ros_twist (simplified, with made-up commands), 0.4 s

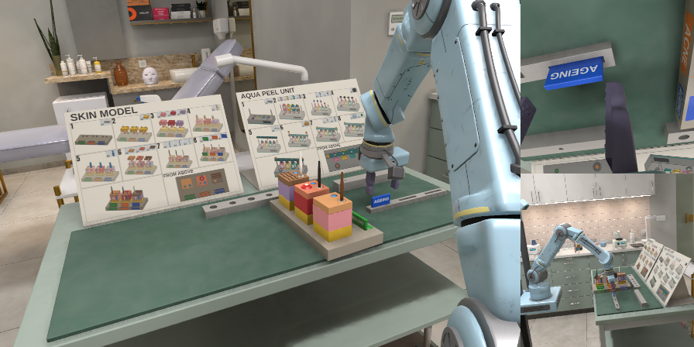R 578 -224 68, 12 0 -99, -2 100 0, 61. Camera -77 265 409, 89 -30 -34, -34 -94 -7

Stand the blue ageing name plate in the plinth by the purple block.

twist: {linear: {x: -0.001, y: -0.004, z: -0.064}, angular: {x: -0.03, y: 0.01, z: 0.01}}
gripper: {position: 0.061}
